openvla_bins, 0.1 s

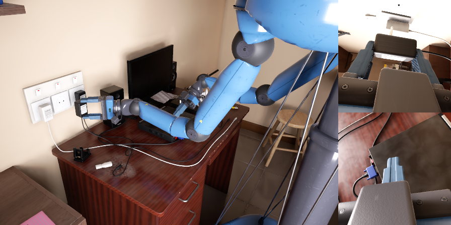R 38 9 1258, -63 77 -11, -61 -39 69, 0. L -364 -18 1073, -99 3 -14, -4 88 47, 68. Base. Camera 708, 3 -88 -48

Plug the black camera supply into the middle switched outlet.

128 128 128 128 128 128 0 114 131 129 128 128 128 158 128 128 128
